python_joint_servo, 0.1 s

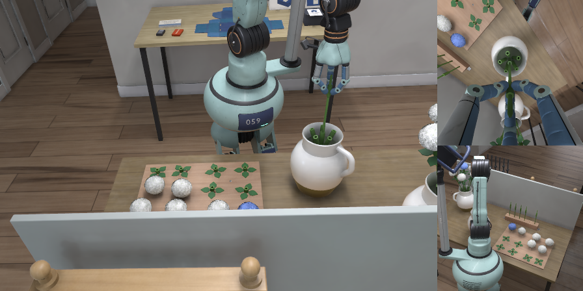R joints -16 0 112 -1 60 -74, 374 106 381, 2 2 -100, -1 100 2, 7, tips 0 -12 145, 10 6 146, -11 6 146. Torso joints 285. Base. Camera 1179 -424 930, -76 18 -63, 28 96 -6
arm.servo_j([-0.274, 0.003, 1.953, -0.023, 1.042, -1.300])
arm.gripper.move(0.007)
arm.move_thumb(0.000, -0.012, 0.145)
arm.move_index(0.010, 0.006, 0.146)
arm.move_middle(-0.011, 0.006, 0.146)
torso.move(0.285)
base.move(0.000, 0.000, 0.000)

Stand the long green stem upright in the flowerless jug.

arm.servo_j([-0.274, 0.009, 1.964, -0.024, 1.024, -1.300])
arm.gripper.move(0.000)
arm.move_thumb(0.000, 0.003, 0.137)
arm.move_index(-0.011, -0.005, 0.132)
arm.move_middle(0.009, -0.006, 0.132)
